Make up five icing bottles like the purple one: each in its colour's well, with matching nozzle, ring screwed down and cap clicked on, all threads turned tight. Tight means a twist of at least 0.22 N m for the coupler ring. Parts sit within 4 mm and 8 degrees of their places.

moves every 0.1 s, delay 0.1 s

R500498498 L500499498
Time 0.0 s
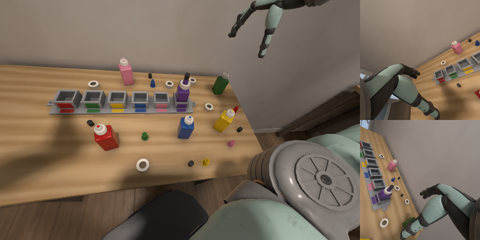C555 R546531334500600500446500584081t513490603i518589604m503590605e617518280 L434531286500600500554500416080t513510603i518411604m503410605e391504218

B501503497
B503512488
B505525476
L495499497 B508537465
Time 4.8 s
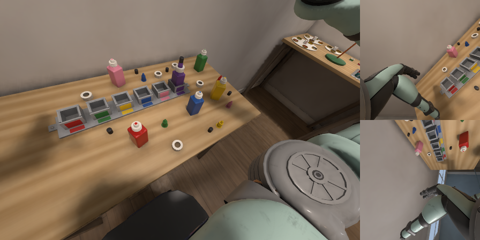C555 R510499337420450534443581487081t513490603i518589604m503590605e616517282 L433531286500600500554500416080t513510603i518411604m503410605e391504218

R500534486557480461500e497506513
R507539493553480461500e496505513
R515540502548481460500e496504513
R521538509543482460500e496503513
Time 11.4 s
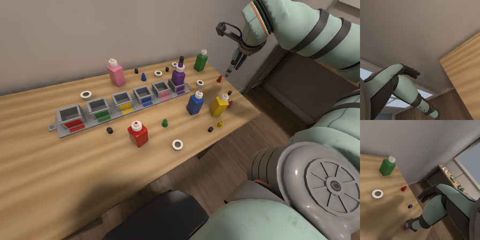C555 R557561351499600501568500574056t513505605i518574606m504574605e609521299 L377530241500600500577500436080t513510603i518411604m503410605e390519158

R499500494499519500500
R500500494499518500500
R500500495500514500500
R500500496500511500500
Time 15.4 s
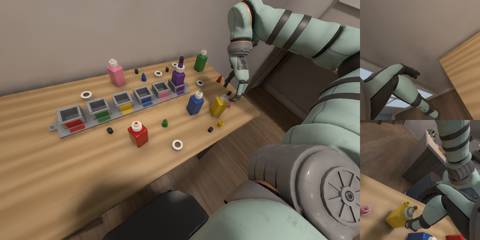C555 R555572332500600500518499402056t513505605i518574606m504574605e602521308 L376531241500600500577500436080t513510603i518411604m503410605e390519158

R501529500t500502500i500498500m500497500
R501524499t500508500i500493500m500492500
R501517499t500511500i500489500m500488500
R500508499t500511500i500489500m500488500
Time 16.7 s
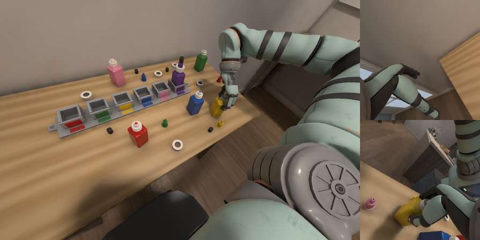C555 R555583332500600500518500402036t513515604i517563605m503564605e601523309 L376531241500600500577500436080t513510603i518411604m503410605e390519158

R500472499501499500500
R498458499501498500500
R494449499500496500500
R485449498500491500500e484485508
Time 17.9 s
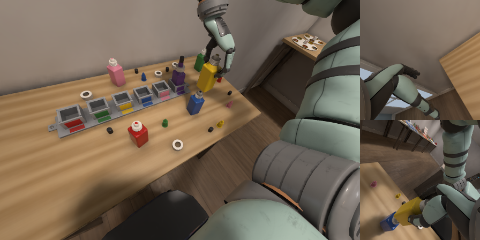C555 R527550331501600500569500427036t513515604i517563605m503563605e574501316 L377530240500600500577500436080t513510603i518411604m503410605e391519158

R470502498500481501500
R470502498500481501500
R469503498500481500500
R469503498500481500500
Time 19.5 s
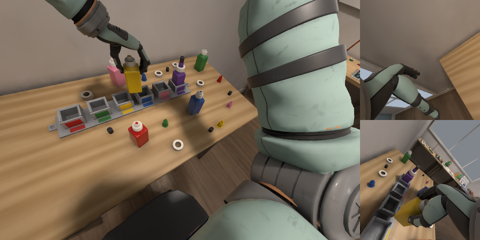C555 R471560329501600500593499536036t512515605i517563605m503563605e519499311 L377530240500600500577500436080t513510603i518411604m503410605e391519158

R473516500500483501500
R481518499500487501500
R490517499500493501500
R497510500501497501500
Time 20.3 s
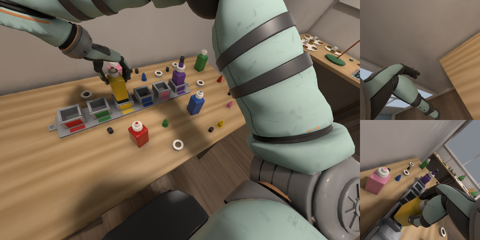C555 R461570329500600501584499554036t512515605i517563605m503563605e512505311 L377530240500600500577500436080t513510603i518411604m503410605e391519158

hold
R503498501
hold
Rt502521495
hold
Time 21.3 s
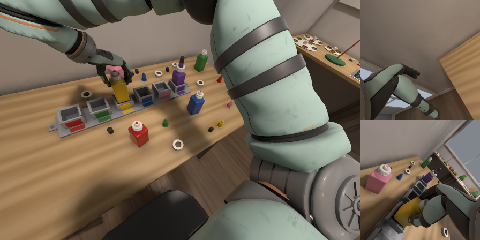C555 R461575330500600500584501554036t512515605i517563605m503563605e512508313 L377530240500600500577500436080t513510603i518411604m503410605e391519158

R502515499
R502513499
R501506499
hold
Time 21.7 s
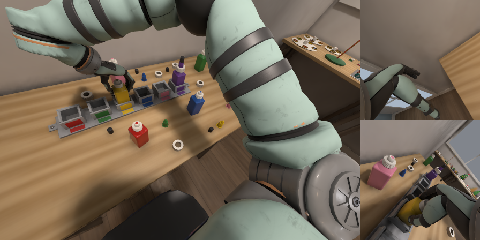C555 R461581330500600500584501554036t512515605i517563605m503563605e511513315 L377530240500600500577500436080t513510603i518411604m503410605e391519158

R502498500
hold
Rt501516497i500491498m500494498
R501499499t500505499i500497499m500498499
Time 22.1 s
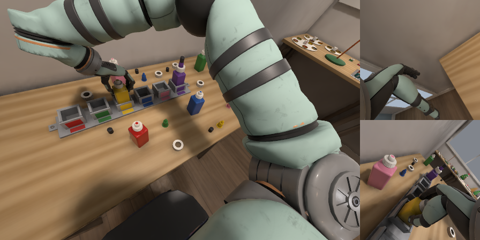C555 R461581330500600500584501554036t512515605i518563605m503563605e512513315 L377530240500600500577500436080t513510603i518411604m503410605e391519158

Rt500499500i500501500m500501500
Rt500499500i500501500m500501500
Rt500499500i500502500m500502500
Rt500498500i500502500m500502500
Rt500495500i500505500m500505500
Rt500494500i500506500m500506500
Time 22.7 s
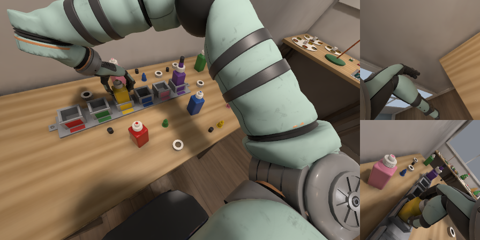C555 R461581330500600500584501554042t512511605i518566605m503566605e511513315 L377531240500600500577500436080t513510603i518411604m503410605e391519158

Rt500496500
hold
hold
hold
R501486501t501498500i500503500m500503500
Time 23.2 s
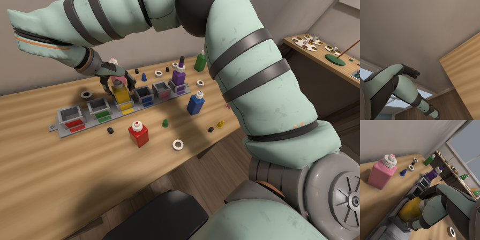C555 R461581330500600500584501554052t512507605i518571605m503572605e511513315 L377531240500600500577500436080t513510603i518411604m503410605e391519158

R501472503
R498461508501497500500i500502500
R495458516501494499500t500499500
R490469527500490499500
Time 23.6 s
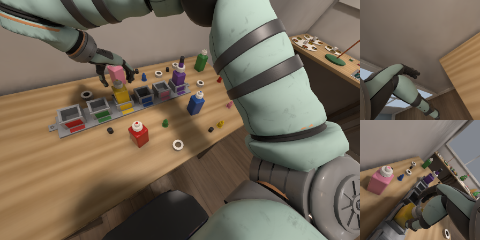C555 R460569333500600500582500557056t513505605i518574605m503574605e512505310 L377530240500600500577500436080t513510603i518411604m503410605e391519158

R486486537500486500500
R484500544500484501500
R484508544501484501500
R487509535501487500500
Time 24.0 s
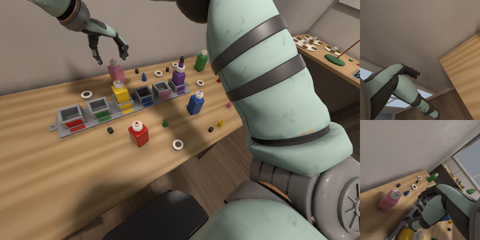C555 R453564350500600499569501572057t513505605i518574605m503574605e507510310 L377531241500600500577500436080t513510603i518411604m503410605e391519158

R492506524501490500500
R497502512
hold
hold
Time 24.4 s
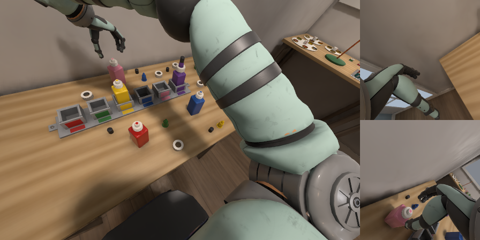C555 R450566359501600500560500580057t513505605i518574605m503574605e505514310 L377530240500600500577500436080t513510603i518411604m503410605e391519158

R502500499
R502502499
R501510499500499501500
R500520499
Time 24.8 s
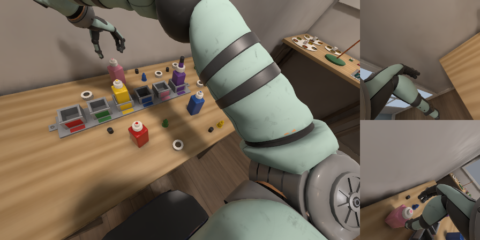C555 R450568359500600500560500580057t513505605i518574605m503574605e505515311 L377531240500600500577500436080t513510603i518411604m503410605e391519158

R501527499
R501529499t500502500i500497500m500497500
R501524499t500508500i500492500m500492500
R502518499t500511500i500488500m500488500
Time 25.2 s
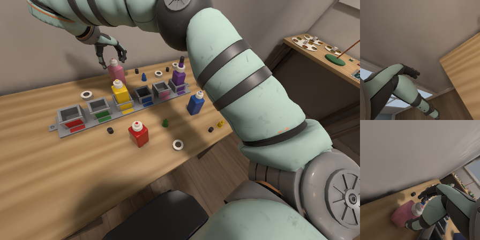C555 R449580359500600500560500580055t513505605i518572605m503573605e505521313 L377531240500600500577500436080t513510603i518411604m503410605e391519158

R502509499t500511500i500488500m500488500
Rt500509500i500495500m500495500
R502499499t500502500i500499500m501500500
Rt501511498i500494499m501498499
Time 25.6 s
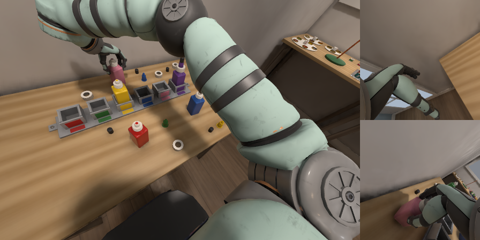C555 R449584359500600500560500580038t513513605i518563606m503564606e504523314 L377530240500600500577500436080t513510603i518411604m503410605e391519158

Rt501518496i500489497m500495498
Rt501520495i499487497m500494498
Rt501521495i499485497m500491498
hold
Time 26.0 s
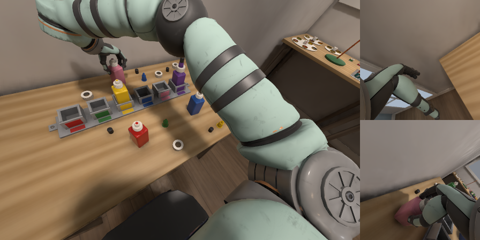C555 R449584359500600500560500580036t513515604i517563605m503563605e504523314 L377531240500600500577500436080t513510603i518411604m503410605e391519158

hold
Rt502521495
R503492499500499500500
R506481499500496500500
R513473498500492500500e519483508
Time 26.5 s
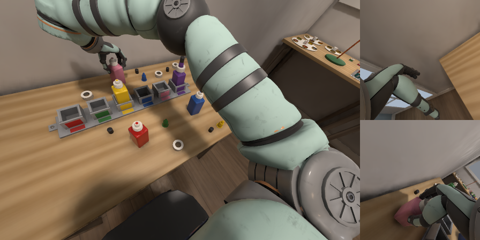C555 R450580359500600500557500582036t513514604i517562605m503563605e507520314 L377531240500600500577500436080t513510603i518411604m503410605e391519158

R520471496500487500500e531478512
R524475495500483500500e536477511
R526480495500482500500
R526485495499482500500
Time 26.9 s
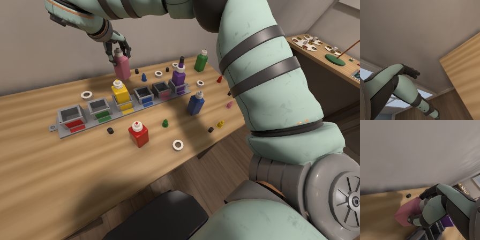C555 R459571357500600501536499593036t513514604i517562605m503563605e523509319 L377530240500600500577500436080t513510603i518411604m503410605e391519158

R525487496499482500500
R526489496500482500500
R526491495500482500500
R526492495499481500500
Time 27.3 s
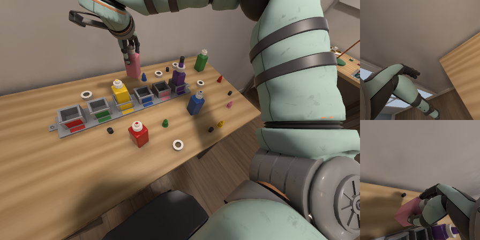C555 R470566355499600501509499600036t513514604i517562605m503563605e542504322 L377530240500600500577500436080t513510603i518411604m503410605e391519158

R526493496499481499500
R525493496500482499500
R525494496500482500500
R525496496500482500500
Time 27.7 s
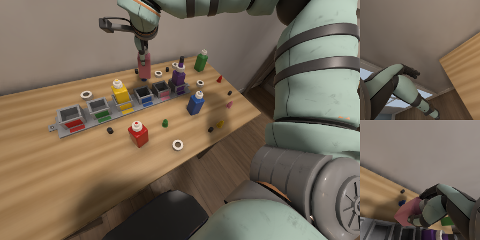C555 R481564353500600501480499598036t513514604i517562605m503563605e560505322 L377530240500600500577500436080t513510603i518411604m503410605e391519158

R526498495500482500500
R525500495499482500500
R524504495499483500500
R519509497500487500500
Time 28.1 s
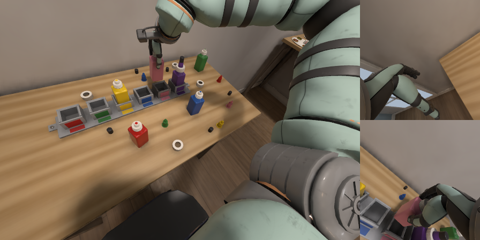C555 R491565351499600500454499589036t513514604i517562605m503563605e576509320 L377530240500600500577500436080t513510603i518411604m503410605e391519158

R513514498500491500500
R507512498499495500500
hold
R501499499
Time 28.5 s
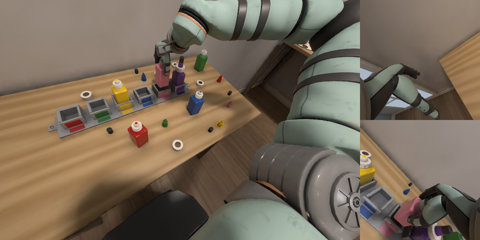C555 R495570351499600500446500584036t513514604i517562605m503563605e581512319 L377530240500600500577500436080t513510603i518411604m503410605e391519158

hold
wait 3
R500498499
hold
hold
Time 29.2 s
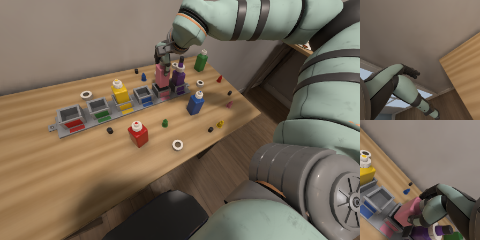C555 R495570351499600500446500584036t513514604i517562605m503563605e581512319 L377530240500600500577500436080t513510603i518411604m503410605e391519158

hold
R500506499501499499500
R499514500
R500516500
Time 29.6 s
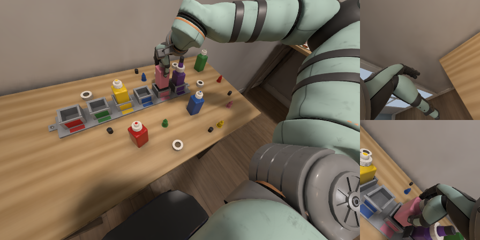C555 R494574351500600500446500584036t513514604i517562605m503563605e579513320 L377530240500600500577500436080t513510603i518411604m503410605e391519158

R501516499
R501515499
R501513499
R501506499
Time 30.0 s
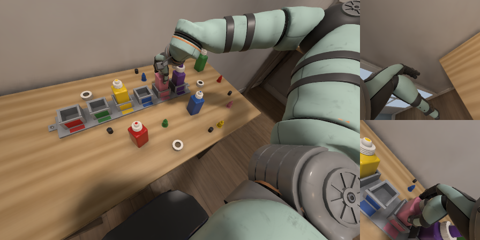C555 R494581351500600500446500584036t513514604i517562605m503563605e578515321 L377530240500600500577500436080t513510603i518411604m503410605e391519158

hold
R500498499
hold
Rt501516497i500490498m500495499
Rt500505500i500496500m500498500
Rt500499500i500501500m500501500
